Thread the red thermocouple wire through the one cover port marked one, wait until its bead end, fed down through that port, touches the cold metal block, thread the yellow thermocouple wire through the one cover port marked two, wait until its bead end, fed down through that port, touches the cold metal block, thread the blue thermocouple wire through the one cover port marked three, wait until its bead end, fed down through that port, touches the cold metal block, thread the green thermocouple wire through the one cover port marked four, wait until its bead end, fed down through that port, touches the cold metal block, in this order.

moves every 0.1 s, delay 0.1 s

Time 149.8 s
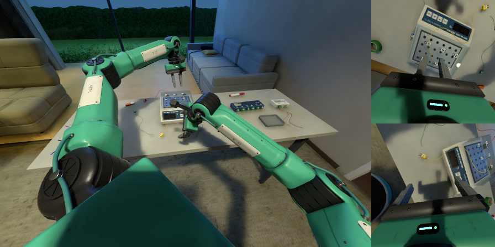C543 R493603358460580545507454589110e585590279 L485589429513598486408506462029e420547365

hold
hold
hold
hold
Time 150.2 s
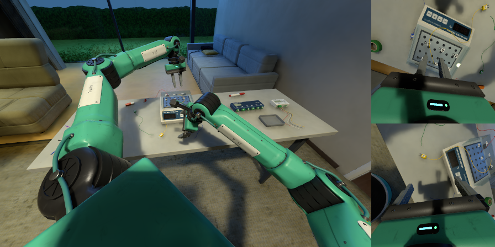C543 R493603358460580545507454589110e585590279 L485589429513598486408506462029e420547365

hold
hold
hold
hold
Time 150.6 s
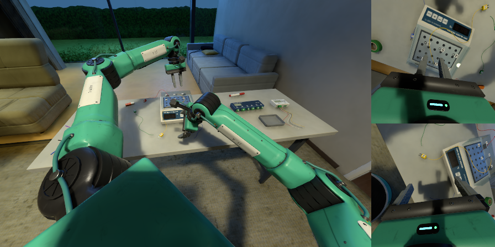C543 R493603358460580545507454589110e585590279 L485589429513598486408506462029e420547365

hold
hold
hold
hold
